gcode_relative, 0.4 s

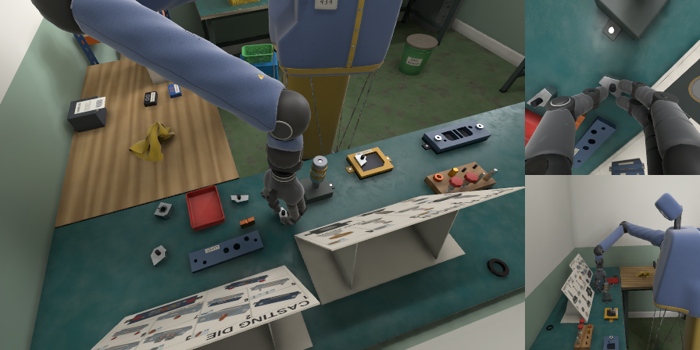R 668 -198 46, 0 -1 -100, 62 79 -1, 14, tips 0 -19 176, 15 18 178, -15 18 178. Base. Camera 1044 -218 721, -60 -5 -80, -1 100 -5

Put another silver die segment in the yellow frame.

G91 G1 X0.2 Y-0.2 Z-2.3 A0.0 B0.0 C0.0 S9.0
M100 (thumb) 0.0 5.0 0.0
M100 (index) 0.0 -4.2 -0.1
M100 (middle) 0.0 -4.1 0.0
